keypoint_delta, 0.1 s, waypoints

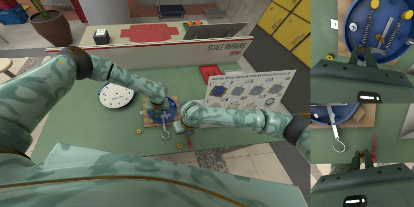R 135 568 183, -1 100 1, 95 1 30, 14. L 9 586 292, 0 100 0, 99 0 11, 21. Base. Head 9 58. Camera 632, 0 85 53, 100 0 0

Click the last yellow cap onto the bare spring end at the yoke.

R493476573513499507489499493 L482455523481503509481496526 B500500500 E504496
